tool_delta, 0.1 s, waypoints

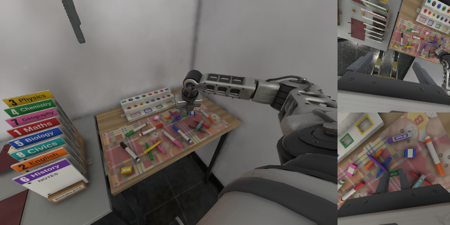R 81 407 480, -4 97 25, 99 0 15, 26. L -220 40 241, 0 100 0, 81 0 58, 110. Base. Head -36 40. Camera 460, 0 64 77, 100 0 0

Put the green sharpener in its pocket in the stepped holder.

R520482496502500494497 L500500501 B499500500 E500499
